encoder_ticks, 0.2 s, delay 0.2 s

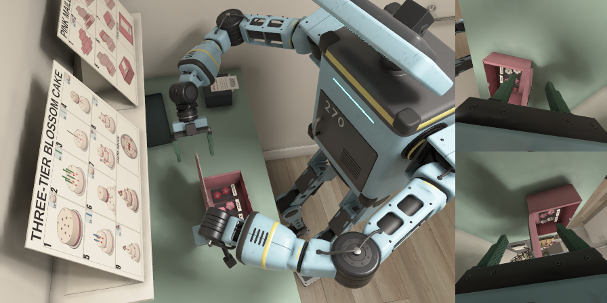R joints 73 59 -79 98 107 -53 -51, 469 -224 157, 14 63 -76, -97 22 1, 99. L joints 92 19 -95 68 100 -74 -55, 532 68 168, -6 -25 -97, 98 -22 -1, 60. Torso joints 519. Base. Camera 668 442 1184, -24 -51 -83, -90 44 0
2874,2716,1154,3159,3266,1441,1473,99,3095,2264,971,2825,3191,1205,1417,60,519,0,0,2048

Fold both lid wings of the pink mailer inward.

2886,2642,1166,3064,3287,1395,1412,99,3105,2291,956,2832,3201,1219,1443,60,519,-10,18,2006
